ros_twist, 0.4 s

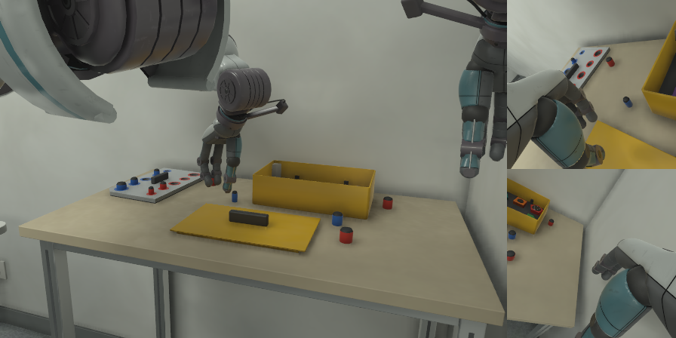R 444 -464 237, 0 0 -100, 100 0 0, 119, tips 21 -14 152, 30 130 154, 6 130 155. L 534 70 83, -2 2 -100, -34 -94 -2, 40, tips 21 -28 153, 30 -88 155, 5 -88 154. Base. Camera -178 -529 351, 79 56 -25, 58 -81 2

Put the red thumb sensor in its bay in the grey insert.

right_twist: {linear: {x: 0.000, y: 0.000, z: 0.000}, angular: {x: 0.00, y: 0.00, z: 0.00}}
right_gripper: {position: 0.119}
right_thumb: {thumb_x: 0.000, thumb_y: 0.000, thumb_z: 0.000}
right_index: {index_x: 0.000, index_y: 0.000, index_z: 0.000}
right_middle: {middle_x: 0.000, middle_y: 0.000, middle_z: 0.000}
left_twist: {linear: {x: 0.030, y: -0.241, z: -0.005}, angular: {x: -0.01, y: -0.01, z: -0.24}}
left_gripper: {position: 0.040}
left_thumb: {thumb_x: 0.000, thumb_y: 0.000, thumb_z: 0.000}
left_index: {index_x: 0.000, index_y: 0.000, index_z: 0.000}
left_middle: {middle_x: 0.000, middle_y: 0.000, middle_z: 0.000}
cmd_vel: {linear: {x: 0.000, y: 0.000}, angular: {z: 0.000}}
